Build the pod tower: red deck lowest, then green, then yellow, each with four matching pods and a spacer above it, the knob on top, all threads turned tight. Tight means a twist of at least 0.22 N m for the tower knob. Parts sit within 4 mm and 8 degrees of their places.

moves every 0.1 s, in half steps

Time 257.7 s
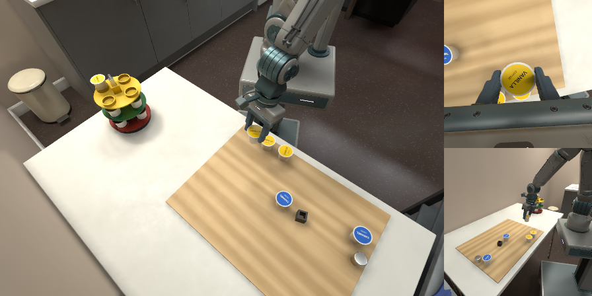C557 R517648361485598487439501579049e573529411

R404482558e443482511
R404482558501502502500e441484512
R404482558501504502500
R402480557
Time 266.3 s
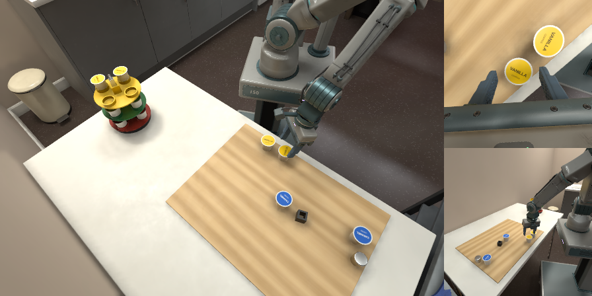C557 R548667360480598497484500599063e606549405

R500536500
R500538500500500500497
R500536500
R500528500500500500497
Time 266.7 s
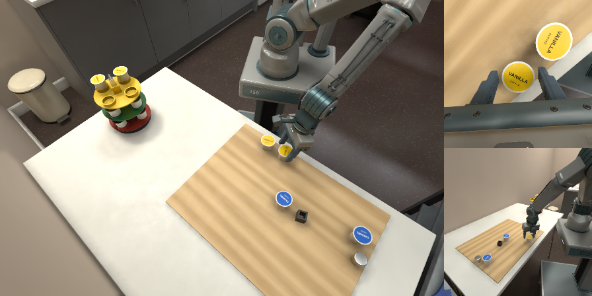C557 R548675360480598497484500599060e605552399

R500516500
R500506500500500500497
hold
R500498500500500500497
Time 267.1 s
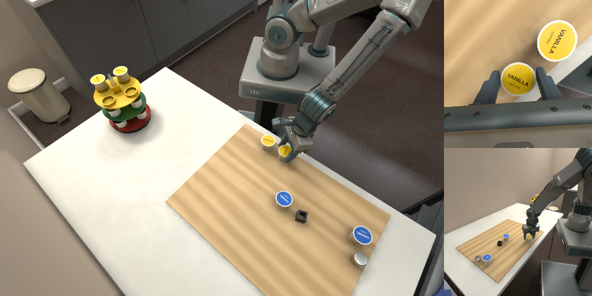C557 R548677360480598497484500599054e605553397

hold
R500500500500500500497
hold
R498500501500500500497
R500490500
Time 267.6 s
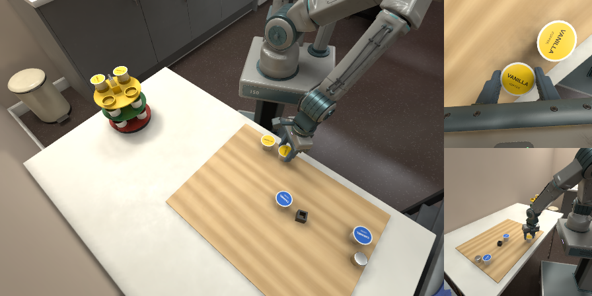C557 R548677360480598497484500599049e605553398

R500472500
R494444502
R482420506500498500500
R460414510500496500500e481456547
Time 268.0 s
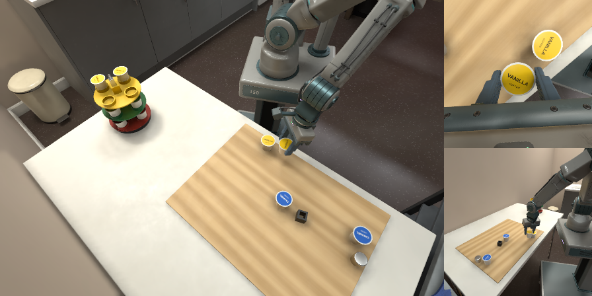C557 R545664360480598496483500599049e605548405

R429428516500494500500e459456526
R406446521500492500500e440458503
R394460523500490500500
R394468525500488500500
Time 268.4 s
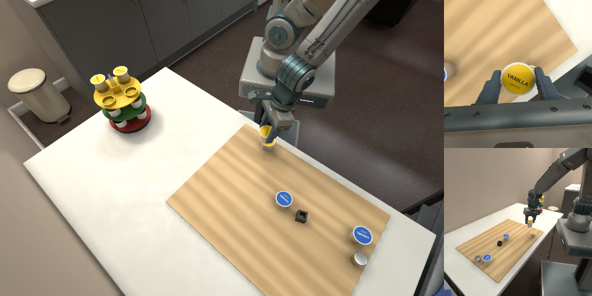C557 R527654365481598495477500597049e593539407

R394472525501490502500
R391474525501490502500
R391476525500490500500
R391476525500490500500
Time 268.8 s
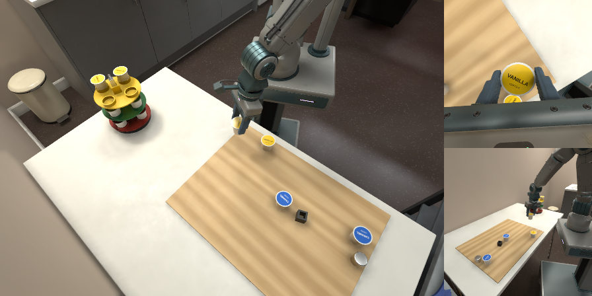C557 R505649370482598494470501595049e575532405

R391474525498490501500e424486490
R393474524500488503500e429492489
R393476524501488502500e427496490
R391476525500490500500e426498491
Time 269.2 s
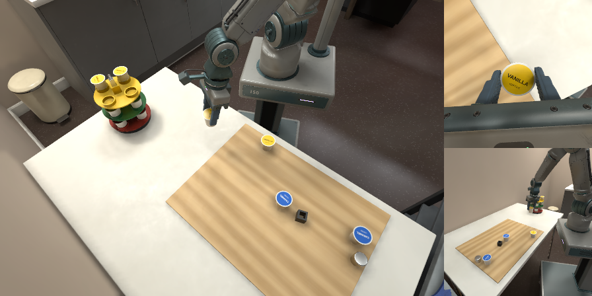C557 R486644374481598492463500593049e560530403

R391476525500490500500
R392476527500490500500
R392476527501490502500
R391476525500490503500
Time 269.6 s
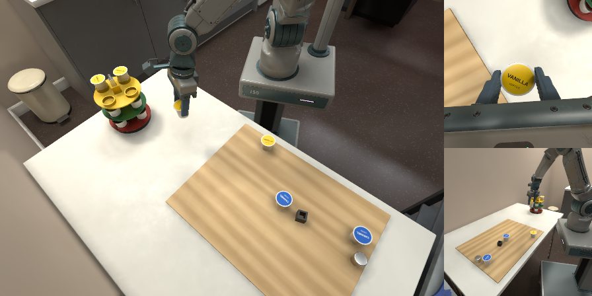C557 R461639380482598491456500590049e545531401

R391476525498490501500e430518483
R391478525500490500500
R392482527500490500500
R392486527500492500500
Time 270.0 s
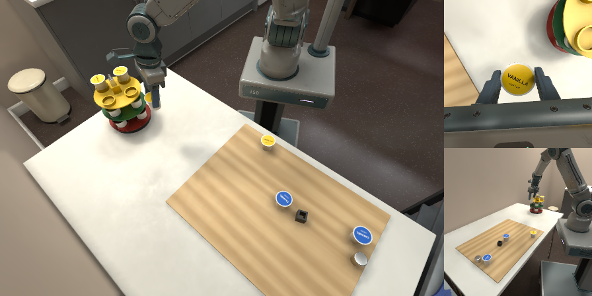C557 R439635386482598489449501586049e529535397

R389488529500494500500
R389492529500494503500e414542490
R389498529500496503500
R392502529498496501500
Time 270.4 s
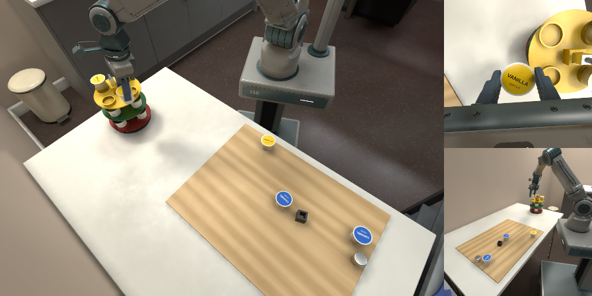C557 R419633391482598489446500584049e512543395

R392504529
R406504528
R430506520
R458504511
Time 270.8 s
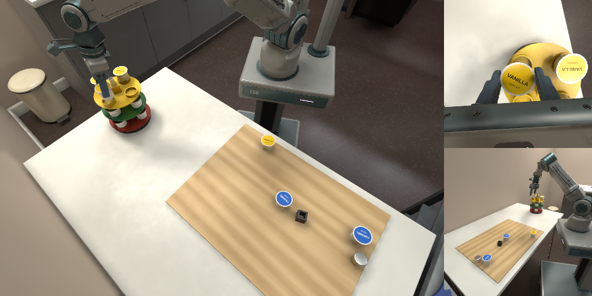C557 R400634396483598488445501584049e495553398

R481502505501500502500
hold
hold
hold
hold
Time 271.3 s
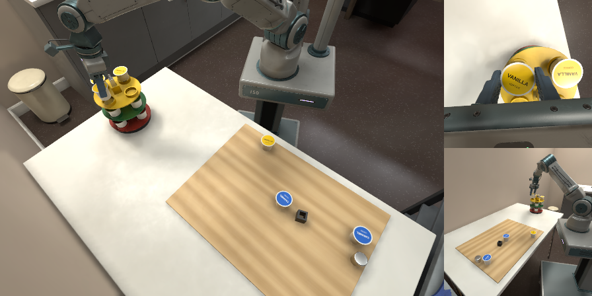C557 R398634397482598488445500584049e494555398

R500514500
R503528500e494512489
R503536500
R502530499
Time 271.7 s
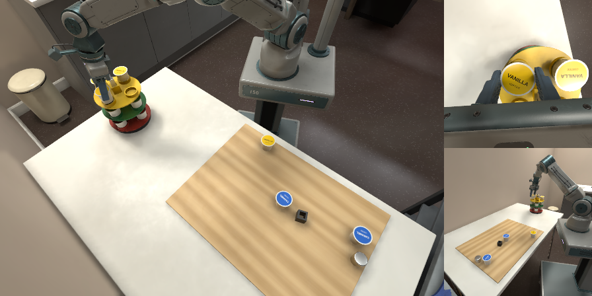C557 R398639397482598488445500584049e493556397

R500518500
hold
hold
R500500500500500497511
